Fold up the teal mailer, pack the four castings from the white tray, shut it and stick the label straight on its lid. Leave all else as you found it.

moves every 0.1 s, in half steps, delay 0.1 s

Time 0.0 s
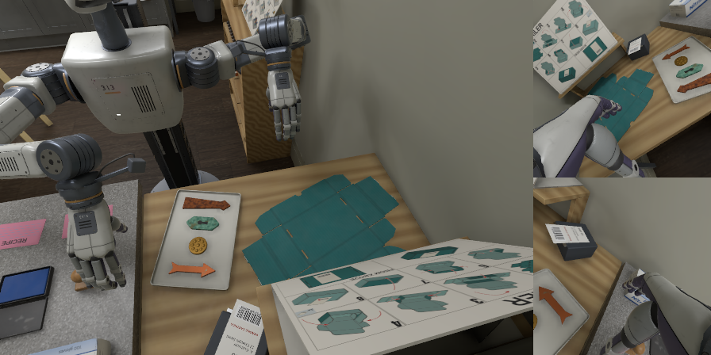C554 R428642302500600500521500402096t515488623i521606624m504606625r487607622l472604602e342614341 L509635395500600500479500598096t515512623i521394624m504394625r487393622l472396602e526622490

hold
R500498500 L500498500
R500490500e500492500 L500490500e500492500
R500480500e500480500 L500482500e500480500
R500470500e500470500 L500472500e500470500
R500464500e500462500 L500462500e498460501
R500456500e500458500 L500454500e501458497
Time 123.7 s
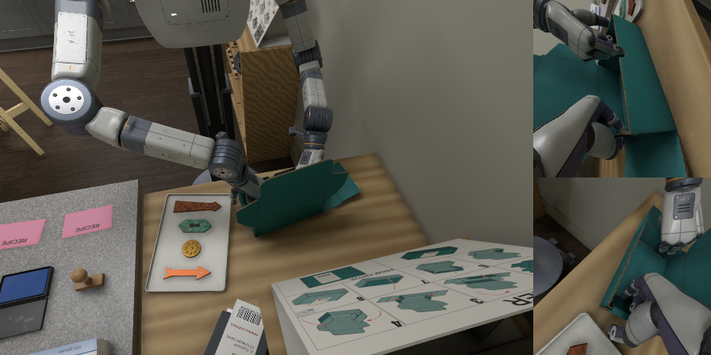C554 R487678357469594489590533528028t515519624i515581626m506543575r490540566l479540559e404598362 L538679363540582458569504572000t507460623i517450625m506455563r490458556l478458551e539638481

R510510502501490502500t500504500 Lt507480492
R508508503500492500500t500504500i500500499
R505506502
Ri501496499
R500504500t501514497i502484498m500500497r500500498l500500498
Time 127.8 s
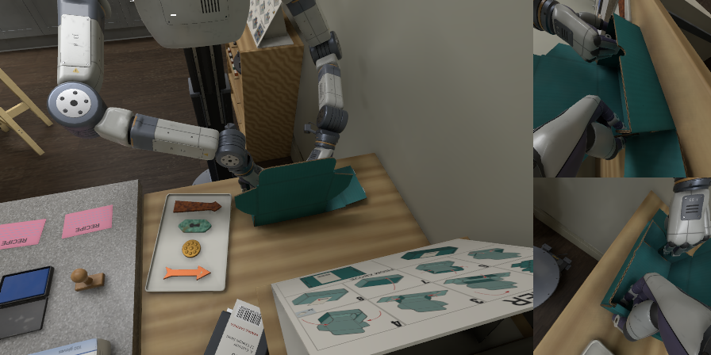C554 R490680366469595493593531519000t516536623i517555622m507546563r490543556l478542551e406601363 L542679365532582452581504559000t506460622i518450625m506455563r490458556l478458551e554631481

R500530500t502524490i503486493
R500532500t502525489
hold
Ri501490496
hold
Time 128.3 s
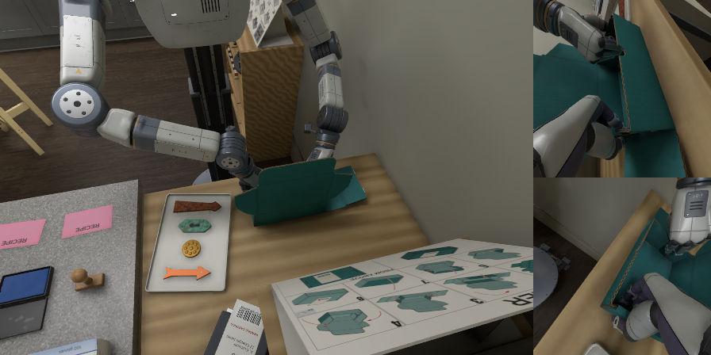C554 R491682366470595493593531519000t516533623i519551620m507545562r490544555l478542551e406602363 L542679365532582452581504559000t506460622i518450625m506455563r490458556l478458551e554631481

R496518502
R496518502501500502500t502524491i501493498
Rt501519494i500498500
R496516502t501515495i500501501
Rt501512496i499503501
R497512499t502510497i500503501
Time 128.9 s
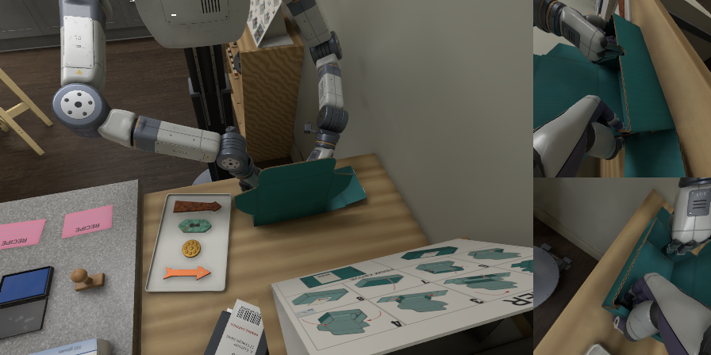C554 R491683366470595493593531519001t515534623i517554621m507545562r490544555l478542551e406602364 L542679365532582452581504559000t506460622i518450625m506455563r490458556l478458551e554631481

Rt501508498i499504501
Rt501507499i499505502 Lt509478491i502516493
Ri499506502
Rt501506499
Ri499507503
hold
Rt501504499i499505502
R499506498t500501500i500501501r500500501
R500500500t500499500i500501500r500500501
R500490500t500497500i500504500r500500501
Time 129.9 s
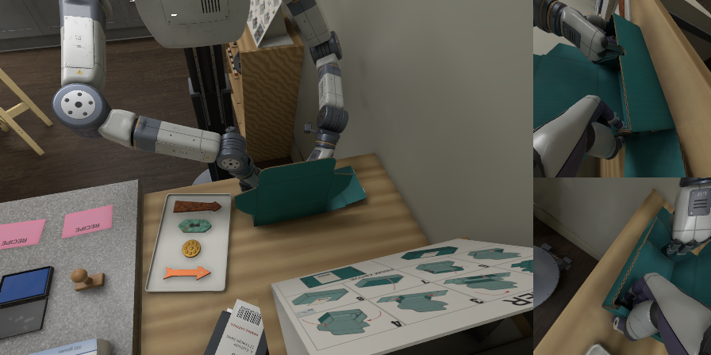C554 R491683366470595493593531519002t515532624i517554621m507545562r490544556l478542551e406602364 L542679365532582452581504559000t507459622i518449626m506455563r490458556l478458551e554631481

R499478498t500494500i499507501m500500501 Lt509478491
R499470498501502497500t500491500i498513503m500500502r500499502l501498502
R497468499501502493500m500498507r500497504l501498505
R495470498505500485500t500496500i499508502m500498507r500496505l500499504
R497474497505500476500i499503501m500499508r500498506l500499503
